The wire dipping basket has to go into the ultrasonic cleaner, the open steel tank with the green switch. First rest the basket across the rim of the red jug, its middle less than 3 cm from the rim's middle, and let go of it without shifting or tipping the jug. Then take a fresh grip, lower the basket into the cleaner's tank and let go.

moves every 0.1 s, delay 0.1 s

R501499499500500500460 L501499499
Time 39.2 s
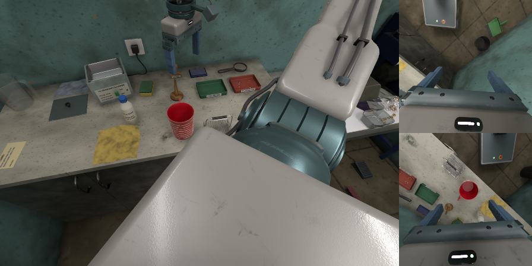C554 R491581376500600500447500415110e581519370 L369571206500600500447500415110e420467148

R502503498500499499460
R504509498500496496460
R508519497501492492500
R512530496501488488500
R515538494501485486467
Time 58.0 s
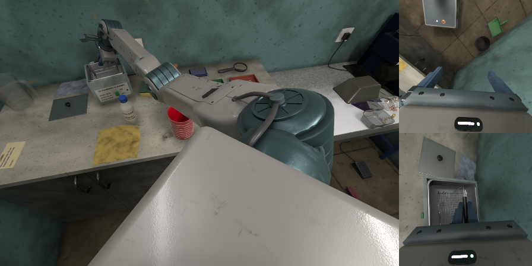C554 R385627444439577521463450578009e477590363 L369571206500600500447500415110e420467148

R502499499500500500526
hold
R501498499
R502497499
R506491497
R513482495
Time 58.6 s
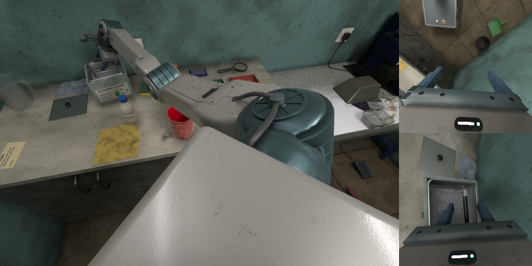C554 R385627444439577521463450578056e477590363 L369571206500600500447500415110e420467148

R522468492
R530456489
R532446487
R532443488
R526450489
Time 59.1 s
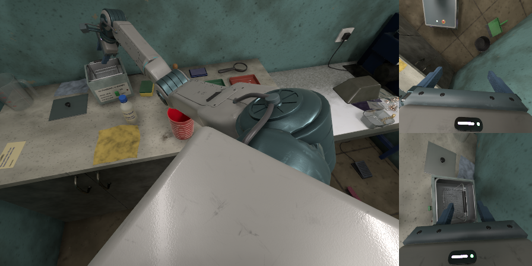C554 R393615441439577521463449578056e485597364 L369571206500600500447500415110e420467148

R519460492
R511476495
hold
R503494499
hold
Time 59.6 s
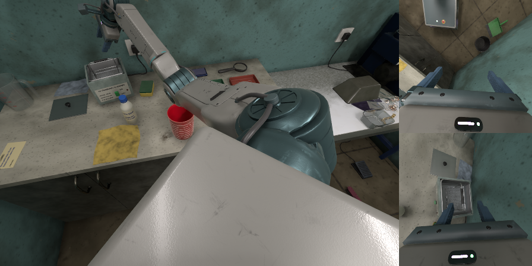C554 R400600439439577521463449578056e489597367 L369571206500600500447500415110e420467148

hold
hold
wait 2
R500499499
hold
hold
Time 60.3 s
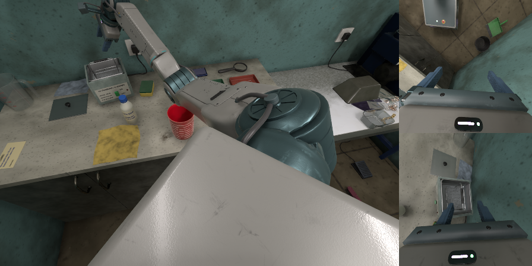C554 R400600439439577521463450578056e489597367 L369571206500600500447500415110e420467148

R500498499
hold
hold
hold
hold
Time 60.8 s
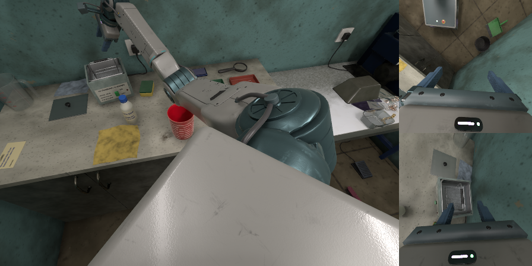C554 R400600439439577521463450578056e489597367 L369571206500600500447500415110e420467148

hold
hold
hold
hold
hold
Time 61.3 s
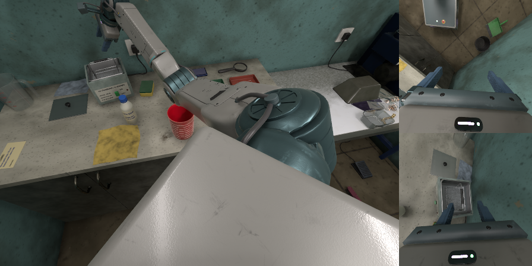C554 R400600439439577521463450578056e489597367 L369571206500600500447500415110e420467148

done
